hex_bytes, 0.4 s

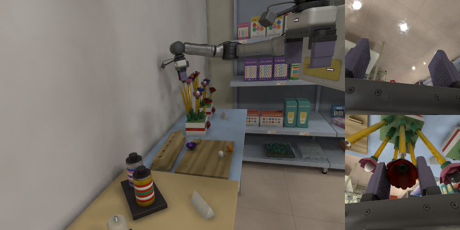R 45 187 1290, 12 99 -3, -17 5 98, 43. L 298 59 507, 0 100 0, -1 0 100, 94. Base. Camera 525, -3 30 95, 100 9 0

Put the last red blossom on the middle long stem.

800800806800800800903800800800800800800000800800800
